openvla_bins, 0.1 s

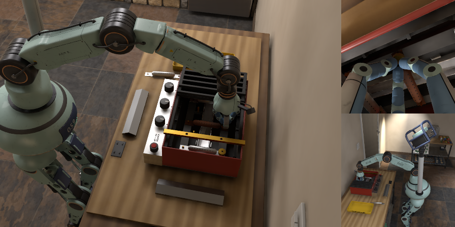R 199 30 1290, 8 64 76, -90 37 -21, 5, tips 0 -10 147, 9 5 147, -9 5 147. Base. Camera 1954, 0 -63 -77

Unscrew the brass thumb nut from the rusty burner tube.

128 130 130 130 143 146 8 128 128 128 128 128 128 128 128 128 128 128 128
